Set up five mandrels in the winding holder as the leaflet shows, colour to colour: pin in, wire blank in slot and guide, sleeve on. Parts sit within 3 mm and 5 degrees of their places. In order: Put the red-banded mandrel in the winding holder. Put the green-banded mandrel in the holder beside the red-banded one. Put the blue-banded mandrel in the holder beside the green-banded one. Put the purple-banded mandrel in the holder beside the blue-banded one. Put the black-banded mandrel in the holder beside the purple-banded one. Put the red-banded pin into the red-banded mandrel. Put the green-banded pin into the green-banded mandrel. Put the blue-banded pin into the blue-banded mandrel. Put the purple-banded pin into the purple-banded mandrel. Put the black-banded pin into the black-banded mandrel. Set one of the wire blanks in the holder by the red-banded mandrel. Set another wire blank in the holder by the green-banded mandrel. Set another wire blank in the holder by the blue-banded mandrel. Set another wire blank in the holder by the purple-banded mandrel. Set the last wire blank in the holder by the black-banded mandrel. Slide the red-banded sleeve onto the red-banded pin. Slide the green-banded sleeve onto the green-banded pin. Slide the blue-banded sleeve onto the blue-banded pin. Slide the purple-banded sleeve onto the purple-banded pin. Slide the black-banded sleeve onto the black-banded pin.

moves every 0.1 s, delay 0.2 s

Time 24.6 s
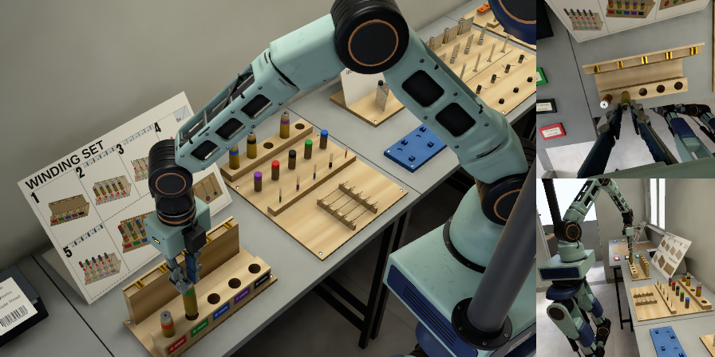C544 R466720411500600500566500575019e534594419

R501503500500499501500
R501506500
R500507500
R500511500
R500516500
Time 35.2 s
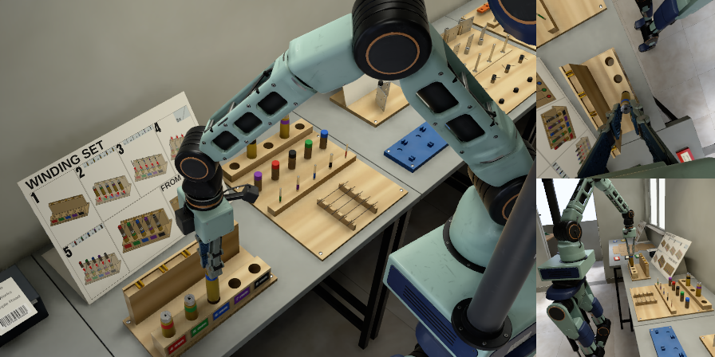C544 R477721420501600501555500417019e539590409

R500518501
R500520500
R500519500
R500514500
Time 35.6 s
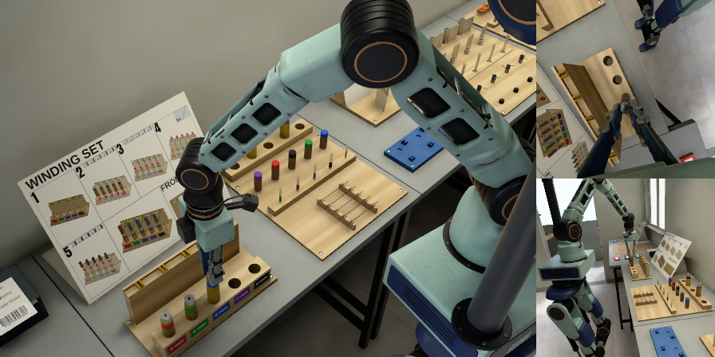C544 R477728420501600501555500417019e535593410

R500508500
R500503500
hold
hold
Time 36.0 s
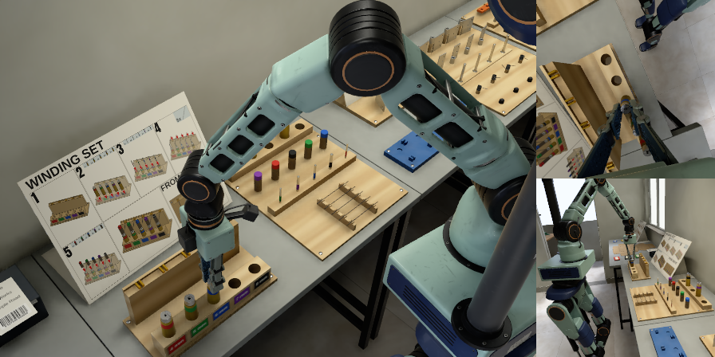C544 R477733420501600501555500417019e533596410

R500500500500500500517
hold
hold
hold
hold
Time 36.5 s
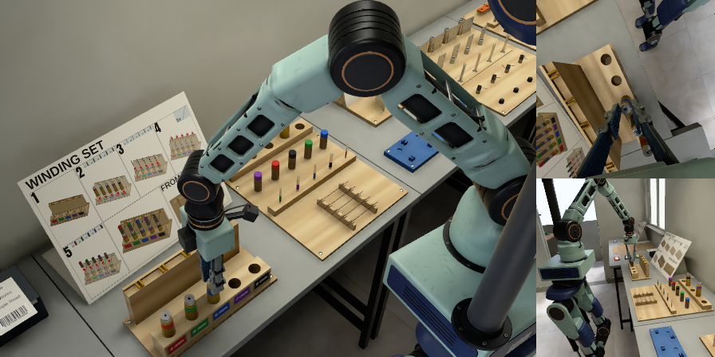C544 R477733420501600501555500417035e533596410

hold
R500494500
R500483500
R503474508500497500500
R507473522500492500500
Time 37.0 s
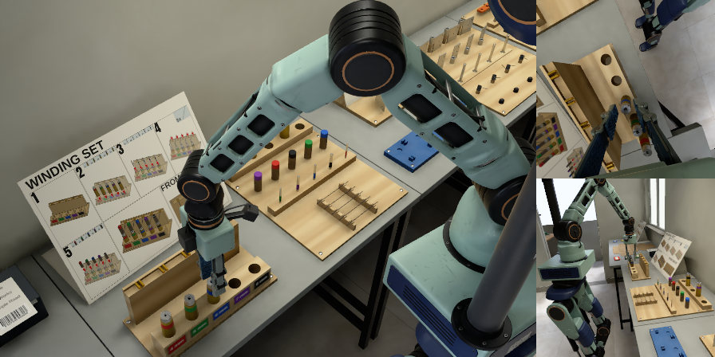C544 R477731420501600501555500417036e535594410

R510480537500488500500
R513490547500486499500
R514498551500485499500
R514500551500484500500
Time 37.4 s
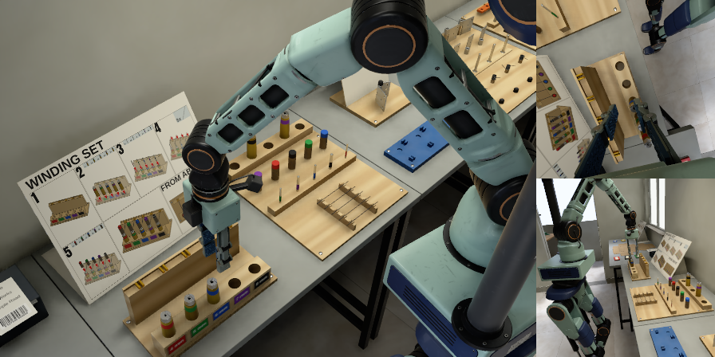C544 R480721432500600501566501425036e540588418

R514500551500484500500
R515500552500484500500
R514501552500485500500
R515501552500485499500
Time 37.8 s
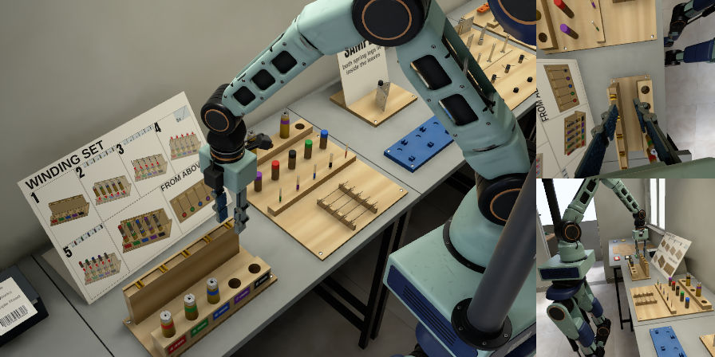C544 R486720455500600500582500443036e543588431

R515500551500485499500
R514500551500484500500
R514500551501484500500
R515500553501485500500
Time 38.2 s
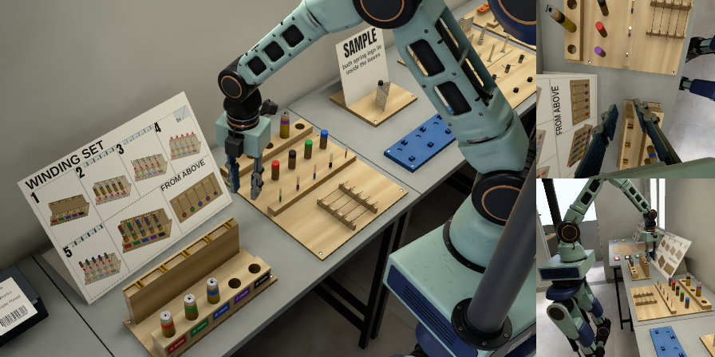C544 R492721477501600499593499464036e546590445

R515501552500485500500
R515501552500484500500
R514500552500484500500
R514500550500485500500
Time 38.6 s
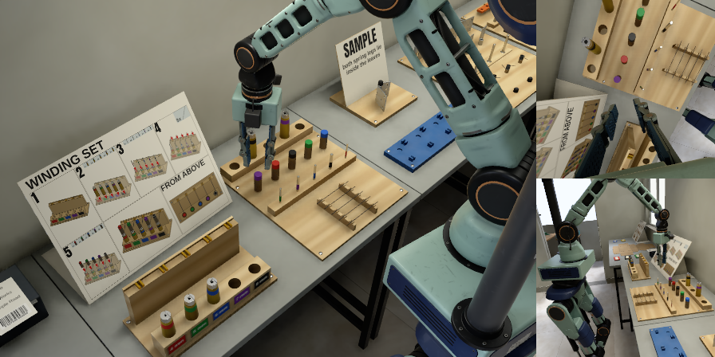C544 R498721501501600499599499487036e549595458

R515500551501485501500
R515500551501484501500
R515500552500484500500
R514501551500485500500
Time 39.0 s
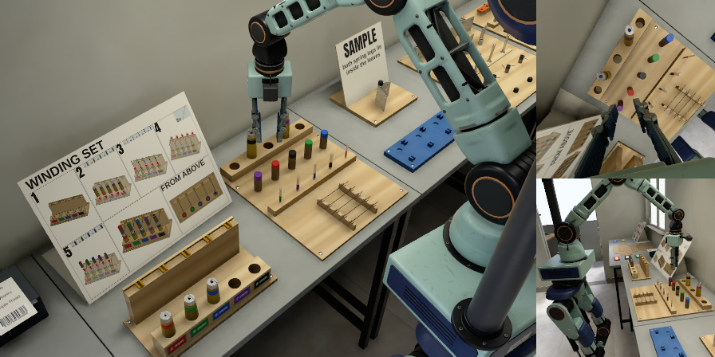C544 R504721523500600499599500512036e554603471

R514503551501485500500
R514505550501486500500
R511509541501490500500
R507513526
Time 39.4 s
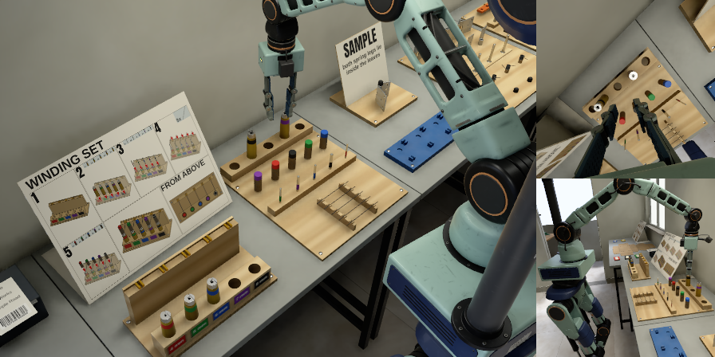C544 R510722546500600499594500535036e557616484

R503511512
R501505504
hold
hold
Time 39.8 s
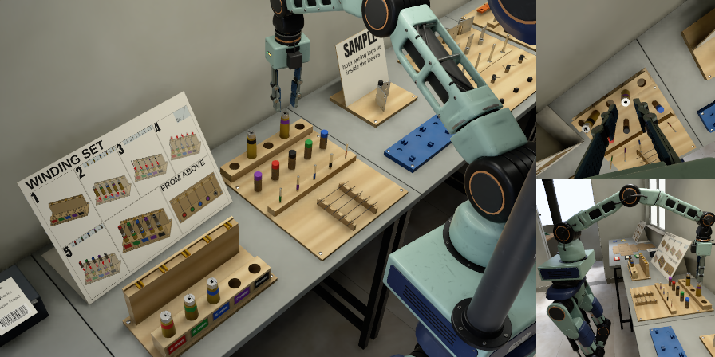C544 R513726556500600499591500540036e557623488

hold
R499507500
R499514500
R500516500
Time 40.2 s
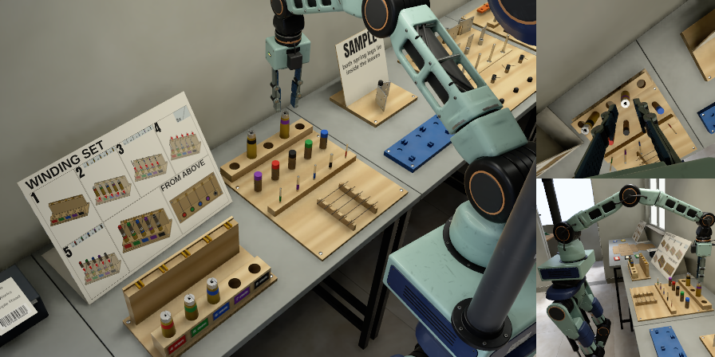C544 R513726556500600500592500540036e557624488

R500513501500500501500
R500509500
R500505500
hold
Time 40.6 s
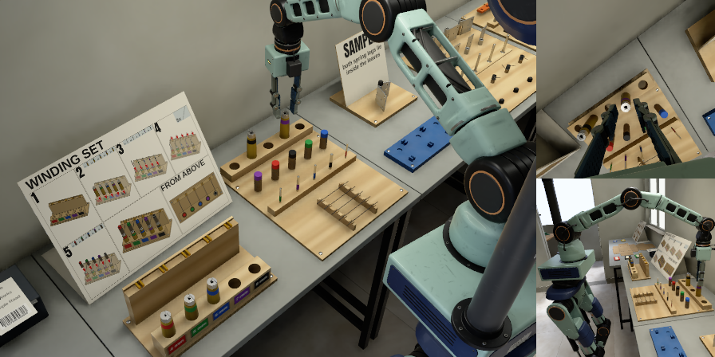C544 R513733556500600499592501540036e557627489

R500500500
R500500500
hold
R500500500500500500464
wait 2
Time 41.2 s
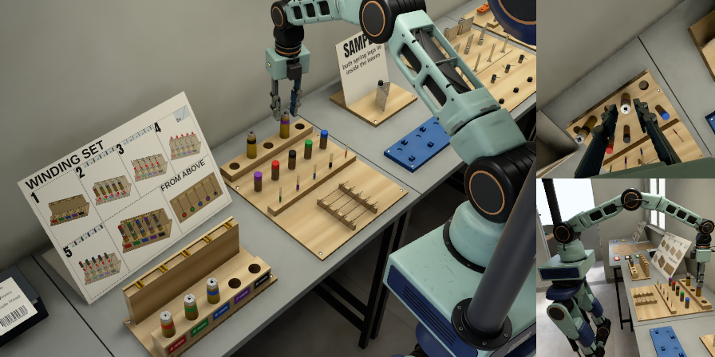C544 R513733556499600499592501540036e557627489

hold
hold
hold
R500498500
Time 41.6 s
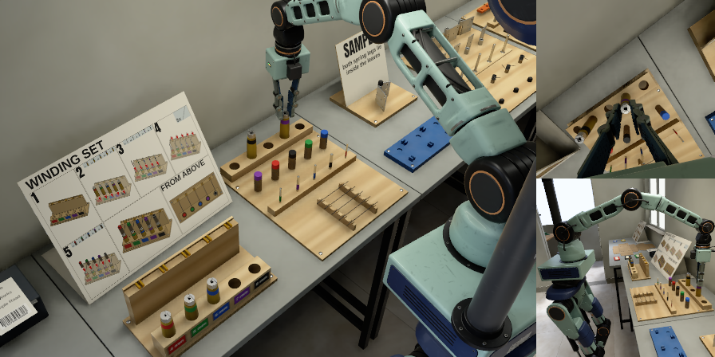C544 R513733556499600499592501540019e557627489

R500485500
R500470499
R500460490500498500500
R500459480499497500500
R498465466499496499500
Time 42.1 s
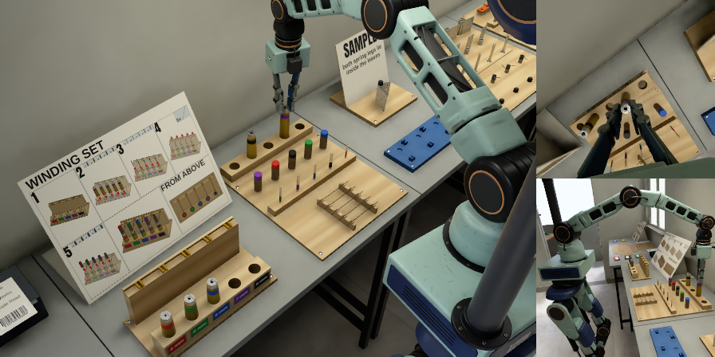C544 R513725556499600500591501540019e558619487

R497475454499496499500e508458474
R495485447500496499500
R494491445499496500500
R492497444499496500500
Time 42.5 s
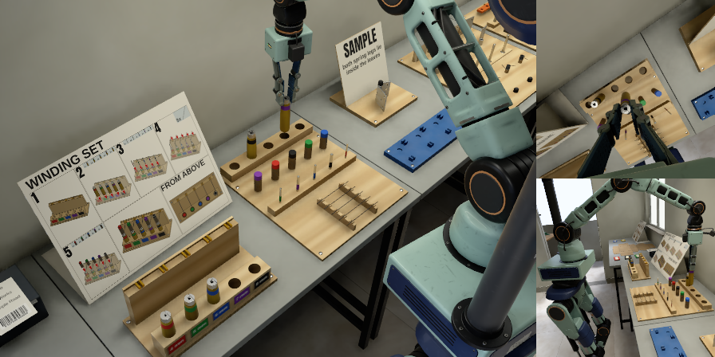C544 R512711539500600500589500546019e562601475

R492500446499496499500
R490502445499496499500
R489502446499495500500
R488502446499495500500
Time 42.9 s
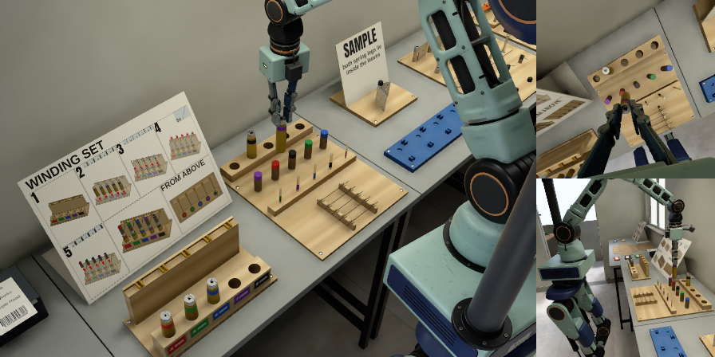C544 R509710514500600500586500551019e562590463

R487502445499496500500
R487503447499496500500
R487503447499496500500
R486502446500496500500
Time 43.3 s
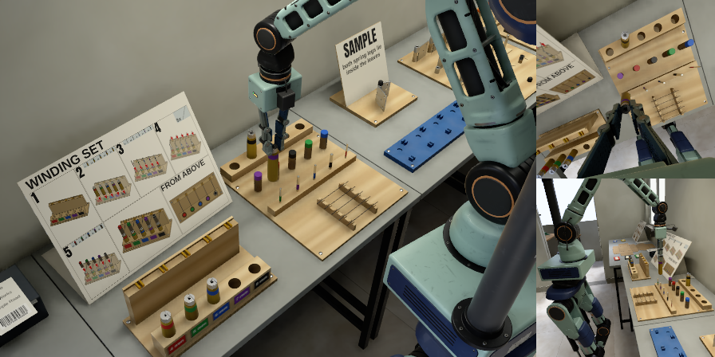C544 R504711490500600500582500557019e560584452

R485502447500496500500
R483502446499495500500
R484502447499495500500
R484503447499496500500
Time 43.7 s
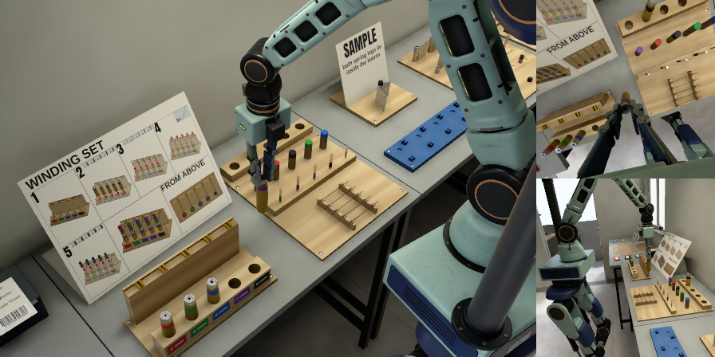C544 R498712467500600500578500562019e557582443

R483503447499496500500
R482505448500496500500
R484508453500497500500
R488512465499498500500
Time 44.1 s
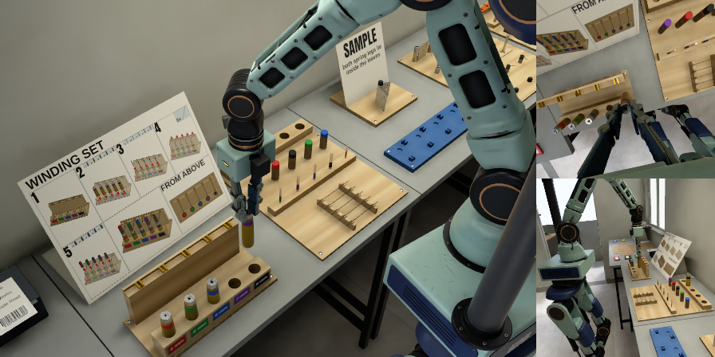C544 R491714443500600500574500567019e552582434

R493514480
R498510492
hold
hold
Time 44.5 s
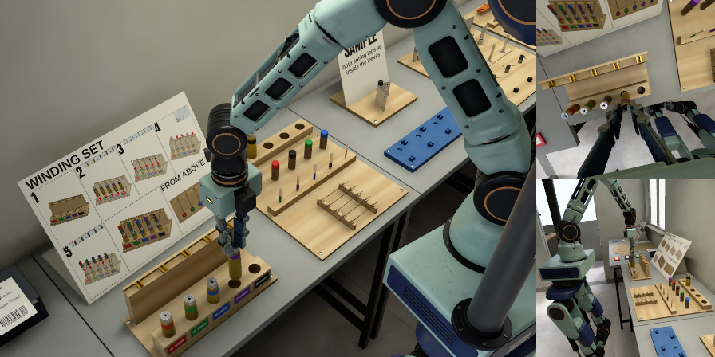C544 R487719430501600499572500569019e547585431

hold
R500502501501500500500
R499505500501500501500
R500507500
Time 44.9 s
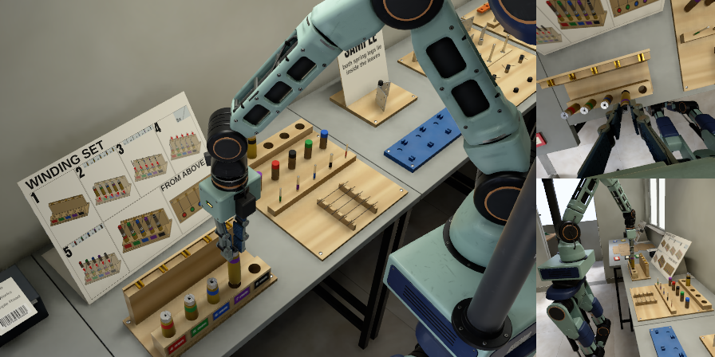C544 R487719430500600499572500569019e547585431

R500508500
R500513500
R499518499
R500520500
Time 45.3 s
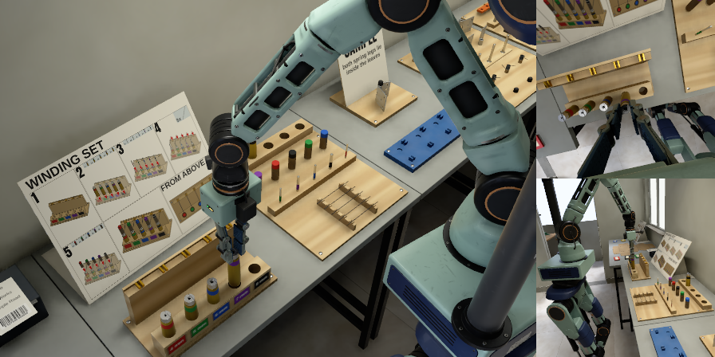C544 R487723430500600500572500569019e544587431

R500519500
R500514500
R500508500
R500503500
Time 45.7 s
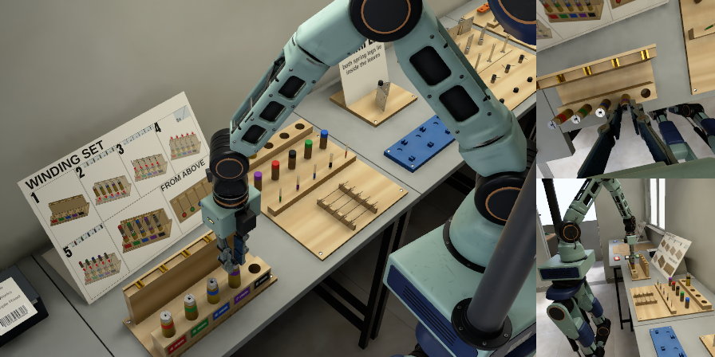C544 R487731430500600500572500569019e539591431

hold
hold
R500500500500500500517
hold
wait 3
